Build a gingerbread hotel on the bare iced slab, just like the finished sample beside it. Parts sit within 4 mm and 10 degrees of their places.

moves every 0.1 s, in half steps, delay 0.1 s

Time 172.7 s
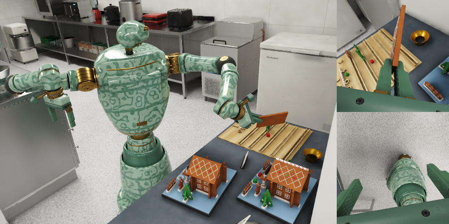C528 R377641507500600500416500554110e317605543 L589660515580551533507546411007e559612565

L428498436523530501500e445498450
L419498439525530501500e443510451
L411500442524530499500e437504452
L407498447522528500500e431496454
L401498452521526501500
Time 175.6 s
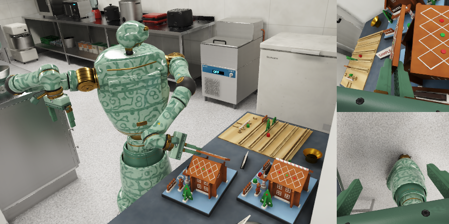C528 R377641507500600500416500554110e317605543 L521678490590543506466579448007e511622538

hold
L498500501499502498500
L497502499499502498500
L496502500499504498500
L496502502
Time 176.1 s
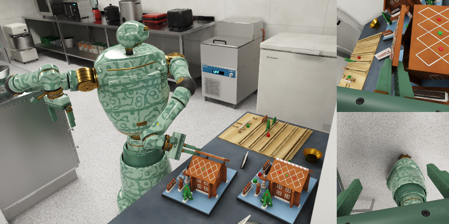C528 R377641507500600500416500554110e317605543 L520679490591542503466578448007e510622538

L498502501499502498500
L498506501
L497508499499500498500
L499508498
L499508498
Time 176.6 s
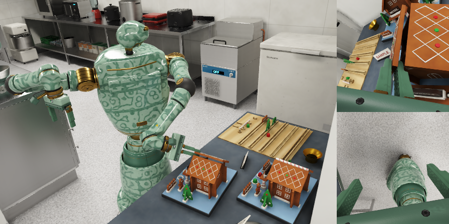C528 R377641507500600500416500554110e317605543 L519680490591540501466578448007e510624538

L499508498
L497506499
hold
hold
L500500500
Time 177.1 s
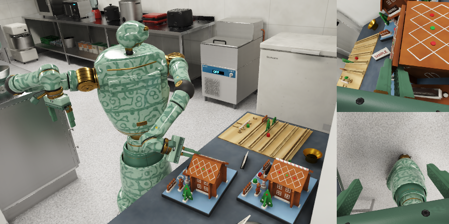C528 R377641507500600500416500554110e317605543 L519682489592540501466578448007e509626538

hold
hold
L500500500500500500511
hold
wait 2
L488492502
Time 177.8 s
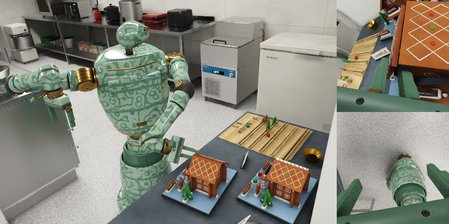C528 R377641507500600500416500554110e317605543 L519682489592540501466578448018e508626538

L467482501
L460460501
L471430501
L507420510500492504500
L552436522499482512500
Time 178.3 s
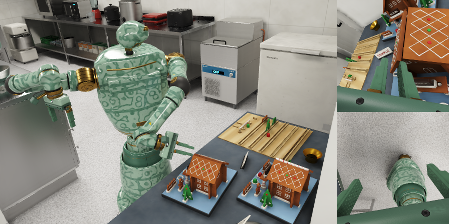C528 R376641507501600500416500554110e317605543 L512674489592540501466578448018e504619537

L585472533498476517500
L596504542496472518500e596484520
L597522549496468518497
L594528555494466519500
L590528561492466520500
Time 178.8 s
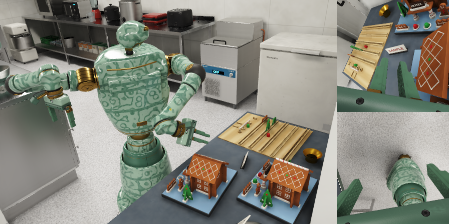C528 R377641507501600500416500554110e317605543 L532668498583553519468572438015e524609542

L588528565491468518500
L582528568491468518500
L574526570491466518500
L569524572490466516497
L563524573488466515500
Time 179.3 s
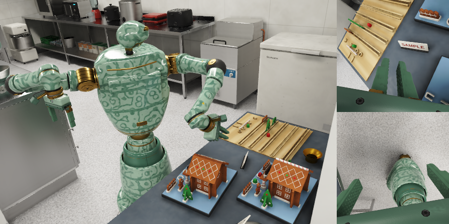C528 R377641507501600500416500554110e317605543 L555676515563568537477561424015e549610555

L558524573488466515500
L555524575488466515500e567520582
L550524575487468514500e560518586
L546522575486468512500
L540520574484466513500
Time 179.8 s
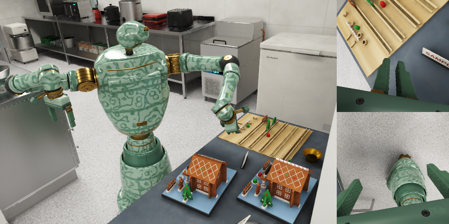C528 R377641507501600500416500554110e317606543 L570682533542580544493551414012e568613576

L536520574483466511500
L533522573484466508500
L531520572484468508500
L527518569482468509500
L525518570481466507500
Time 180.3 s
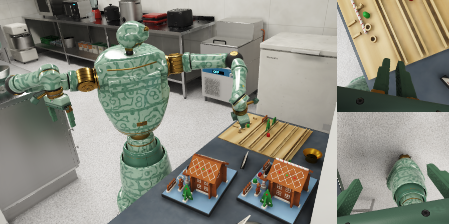C528 R377641507501600500416500554110e317606543 L581689555518590539519536409012e577617602

L522518569482466505500
L520518569481468503500
L518518565481468503500
L518518565479468504500
L515516564479468502500
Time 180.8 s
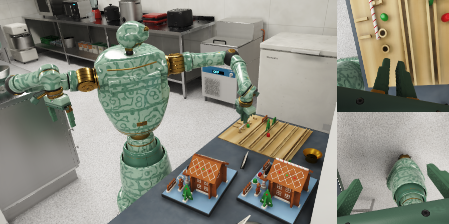C528 R377641507501600500416500554110e317606543 L587694573503597525546521414012e577621629

L513516563479468499500
L512520562478468498500
L512526562480468497500e461520586
L509534552482474496500
L505542531487482497500
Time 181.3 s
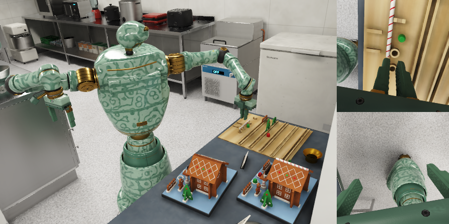C528 R377641507501600500416500554110e317606543 L591700590499600506570505429012e569625653

L502536517495492498500
L501518506
L501504502
L501500502500500500500
hold
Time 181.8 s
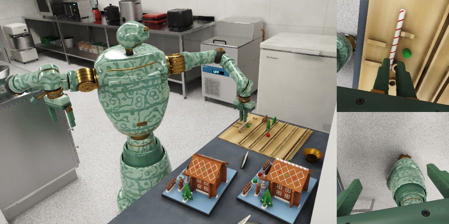C528 R377641507500600500416500554110e317606543 L592707595501600500575500434012e566627658

L498506501
L499518503500498500500
L500528504
L499532503
L498530501
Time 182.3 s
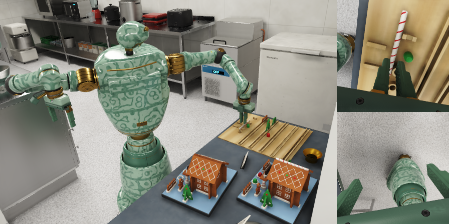C528 R377641507500600500416500554110e317606543 L592711596500600500576500435012e566627657

L500522500
L501512502
Le504492495
L500500500
hold
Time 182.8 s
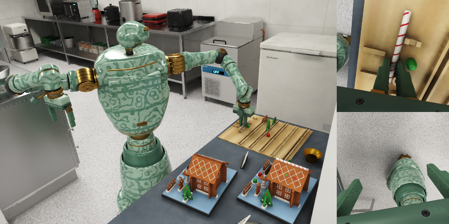C528 R377641507500600500416500554110e317606543 L592716596500600500576500435012e568626655

L500500500500500500497
hold
L498500501500500500497
hold
hold
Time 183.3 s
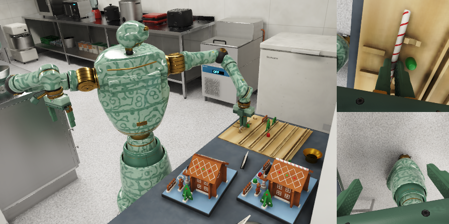C528 R377641507500600500416500554110e317605543 L592716596501600500576500435008e568626654

hold
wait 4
L498486501
L497468499
L492446488500502500500
L484434473500506500500
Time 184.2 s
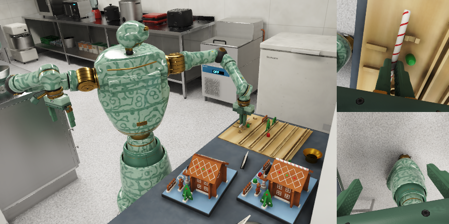C528 R377641507500600500416500554110e317605543 L591711595500600500576500435008e567625656

L469440449500512500500e510496484
L455456426500518500500e524498459
L448464412500524500500e532494440
L448466412500528500500e534490431
L449466414500530500500
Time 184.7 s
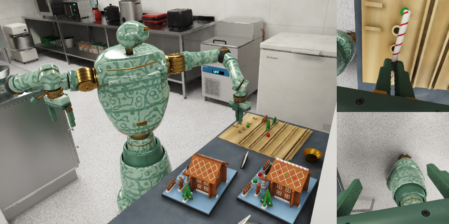C528 R377641507500600500416500554110e317605543 L581698578501600500565499424008e571624649

L447468415501532502500
L446468413501534502500
L448468412498534501500
L450468416498536501500
L450468418500538500500e507478409
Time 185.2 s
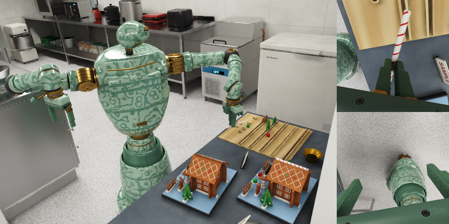C528 R377641507500600500416500554110e317605543 L567689554500600500538500408008e578620627

L450468418500536500500
L449468418498536501500
L450470420498536501500
L451468419500536500500
L450468418500536500500
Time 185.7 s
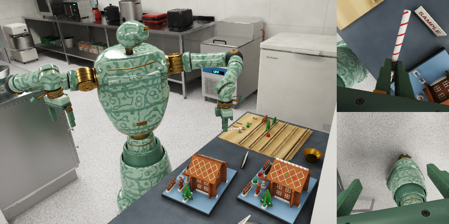C528 R377641507500600500416500554110e317605543 L553681532500600500504500400008e577615602

L450468416498538501500
L449468414498536501500e464482413
L447466415498534501500e456476415
L449466414497534499500e450482416
L447466415497532499500e444490419
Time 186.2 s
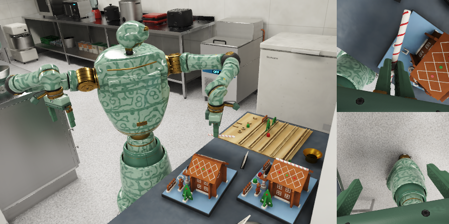C528 R377641507500600500416500554110e317605543 L539672508500600500471500404008e568610577

L447468415500528500500
L449470414500526500500
L450492418497522499500
L454516425497518499500
L469536449498512501500
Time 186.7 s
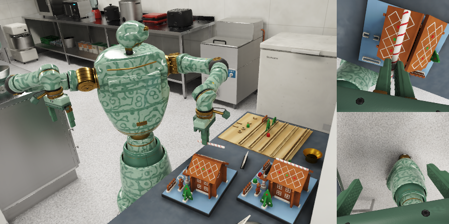C528 R377641507500600500416500554110e317605543 L525667486500600500448500415008e550609556

L487542475
L498528492
hold
hold
hold
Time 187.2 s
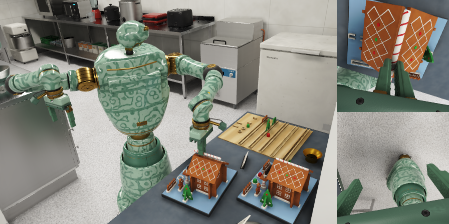C528 R377641507500600500416500554110e317605543 L522673480500600500445500417008e542615550

hold
hold
hold
L503498501
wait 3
L498502501
L498504501499502498500
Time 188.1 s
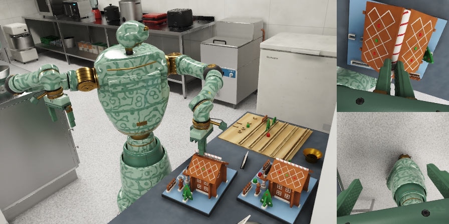C528 R377641507500600500416500554110e317605543 L522673480500600499445499416008e543615550

L499506498
L499508498
L498508501
L501508502
L501508502
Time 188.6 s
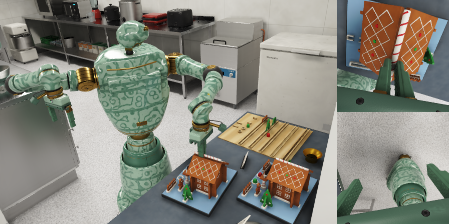C528 R377641507500600500416500554110e317605543 L522675480501600499444500417008e542616550

L500508500
L500506500
hold
hold
L499498503502500499508
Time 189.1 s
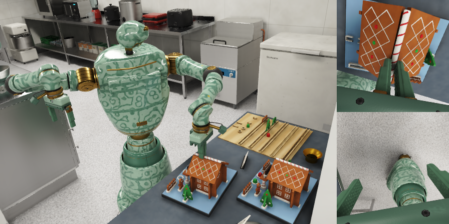C528 R377641507500600500416500554110e317605543 L522677480501600499444500417008e542617550

hold
L500500500
hold
L500494500
L501474502
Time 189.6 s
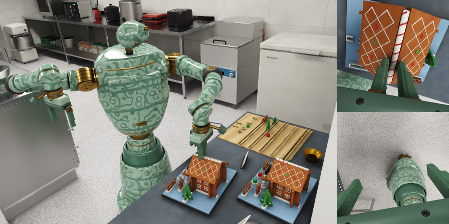C528 R377641507500600500416500554110e317605543 L522677480501600500444501417016e542617549

L506454508500498500500
L526444529499492498500
L552452552499488498500e560458550
L569478568499484498500e572474562
L577504575502480499500e574492572
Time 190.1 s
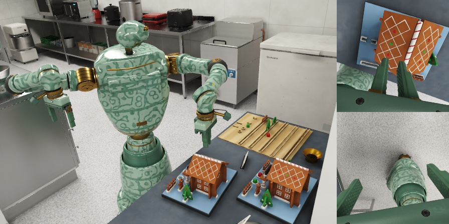C528 R377641507501600500416500554110e317605543 L529666487502600499450500414016e549610555

L581518578504476498500
L581520578503474496505
L579520578500474496500
L579518578500472496507
L578518577503470496500
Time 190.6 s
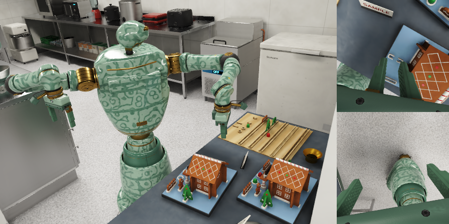C528 R377641507501600500416500554110e317605543 L551671507505600500471501404024e566610575

L575520576503470496500
L576520578503470496500
L576520578502468495500
L576518578500466496500
L576518578500466496500
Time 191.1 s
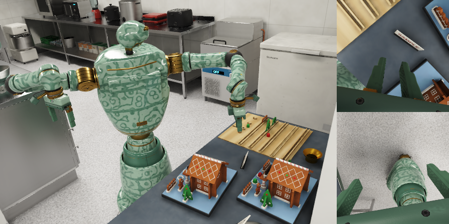C528 R377641507501600500416500554110e317605543 L571676528508600503500503400024e576613596

L576518578502468495500
L574518579502468495500
L575518579502466495500
L575518579500466496500
L574520579500468496500
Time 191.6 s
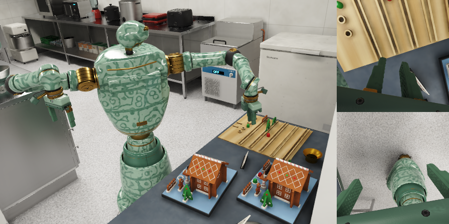C528 R377641507501600500416500554110e317605543 L592681549511599506531502405024e578617616

L575520579502470495500
L574518579502470495500
L573518579500472496500
L573518579500472496500
L572518578500474496500
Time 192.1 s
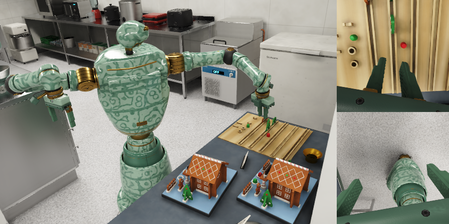C528 R377641507501600500416500554110e317605543 L612687571512599509556501417024e577620630

L573518579501476497500
L573518579501478497500
L568524575500480496500
L562534567500484496500
L544542545501490497500
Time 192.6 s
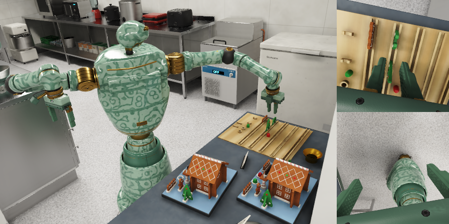C528 R377641507501600500416500554110e317605543 L632693592512598512573500431024e576621635

L523542522
L508528507
hold
hold
hold
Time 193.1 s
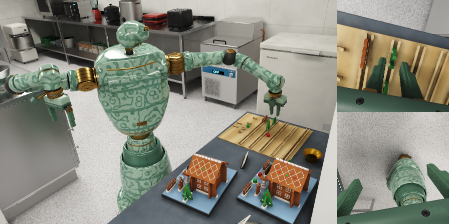C528 R377641507500600500416500554110e317605543 L636701597513598513575499433024e577622633

hold
hold
L497500499
hold
L497498499
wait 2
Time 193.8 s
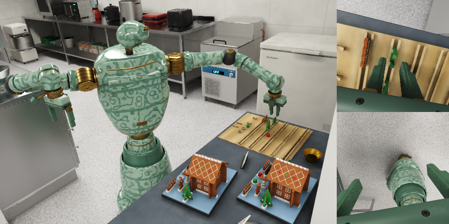C528 R377641507500600500416500554110e317605543 L636701596513598513574499433024e576622633

hold
L503514501
L504530500
L504540498
L500540500500498500500
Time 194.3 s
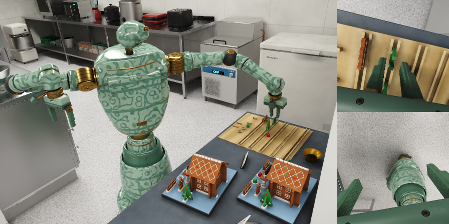C528 R377641507500600500416500554110e317605543 L636705596513598513574499433024e577622631

L500532500
L499522503
L500510500
hold
L500500500
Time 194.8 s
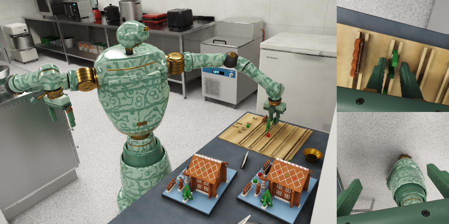C528 R377641507500600500416500554110e317605543 L637711596513598513575499434024e577624627

L499500503498500501497
hold
L500498500500500500497
hold
L500498500500500500497
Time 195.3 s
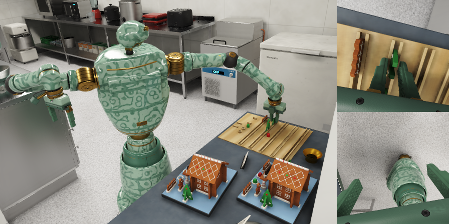C528 R377641507500600500416500554110e317605543 L636711596512598513575499434018e577624627

hold
L500498500500500500497
L500500500
L500500500500500500497
hold
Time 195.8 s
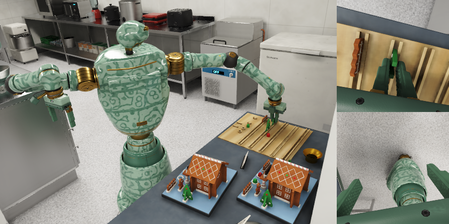C528 R377641507500600500416500554110e317605543 L637711596512598513575499434009e577624627

L500498500500500500497
hold
hold
hold
L498482501
L498462501
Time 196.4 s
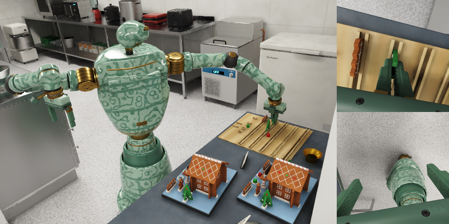C528 R377641507500600500416500554110e317605543 L637711596512598513575500434006e577624627

L496438497
L490420489
L471414474
L452422460
L435442444500498500500
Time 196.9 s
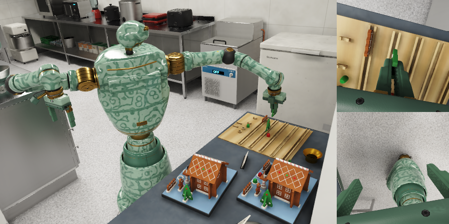C528 R377641507500600500416500554110e317605543 L634695593512598513575499434006e576621634

L422466432
L417480426501498502500
L415488427501496502500
L415490427501496502500
L412490426501496502500
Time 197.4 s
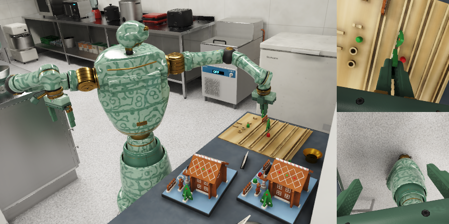C528 R377641507500600500416500554110e317605543 L611685574513598513577499436006e576620634

L415490427
L415490427499496503500e509496444
L415490427e506490438
L418488428500496500500
L416490429500496500500
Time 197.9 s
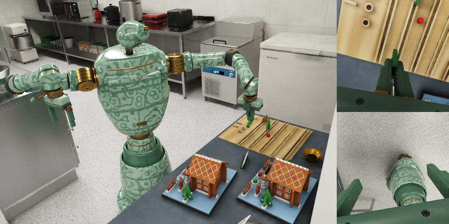C528 R377641507500600500416500554110e317605543 L589682553512598513579499438006e578619620

L416490429498496501500
L418490428498496501500
L417488426501496502500
L418488428501496502500
L416490429
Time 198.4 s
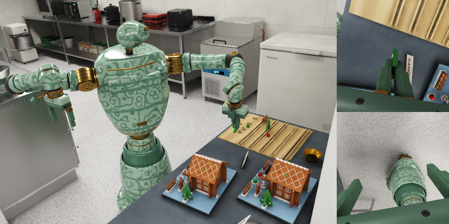C528 R377641507500600500416500554110e317605543 L566679533511598514581500442006e577617598

L418490430498498501500
L418488428498496501500
L418488428
L418496430500498500500
L429524438
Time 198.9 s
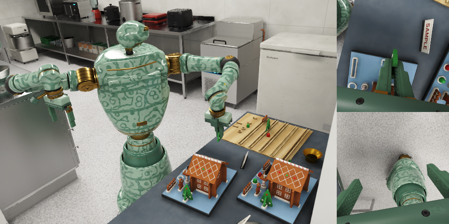C528 R377641507500600500416500554110e317605543 L543676514510598515583500444006e567614575

L443558451497498499500
L468586474
L492598493498500501500
L501586502
L502564504
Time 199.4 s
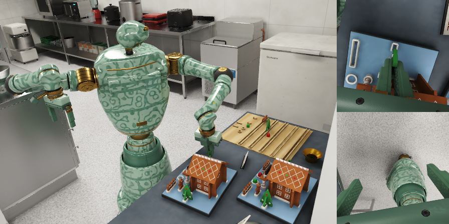C528 R377641507500600500416500554110e317605543 L533695505510598515583500445006e557623561

L504534503
L504510503
hold
hold
hold
